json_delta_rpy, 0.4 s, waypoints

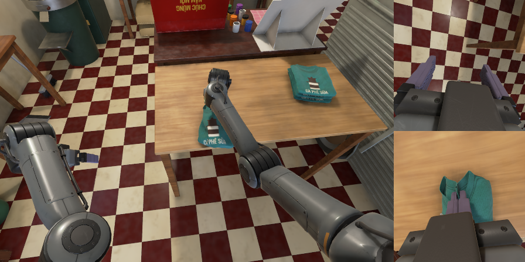R 685 -417 838, 21 -10 -97, -43 -90 0, 5. L 689 162 881, 26 -28 -92, -45 -88 14, 93. Base. Head -32 56. Camera 220 -38 1507, 47 -30 -83, -53 -85 0

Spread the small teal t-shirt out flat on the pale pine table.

{"right": {"position": {"x": -1.2, "y": 0.4, "z": 3.5}, "rotation": {"roll": 0.0, "pitch": -0.1, "yaw": 0.0}, "grip": 0.03}, "left": {"position": {"x": -8.6, "y": 0.0, "z": 0.9}, "rotation": {"roll": 2.3, "pitch": 0.9, "yaw": 9.7}}, "base": {"forward": -0.1, "left": 0.0, "turn_left": 0.0}}
